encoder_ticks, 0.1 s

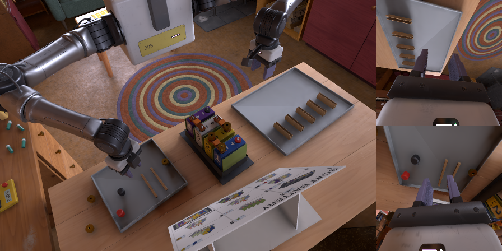R joints 113 56 -124 106 -81 73 14, 505 -330 110, 0 1 -100, -51 86 1, 33. L joints 111 48 -103 116 -76 87 -19, 457 206 208, 0 0 -100, -100 -9 0, 47. Torso joints 479. Base. Camera 954 -295 799, -57 23 -79, 48 87 -10
3334,2683,643,3248,1130,2878,2203,33,3316,2594,879,3368,1186,3034,1836,47,479,0,0,2048

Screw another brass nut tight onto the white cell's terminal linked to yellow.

3317,2752,646,3234,1095,2890,1937,33,3316,2593,879,3367,1187,3036,1835,47,479,0,0,2048
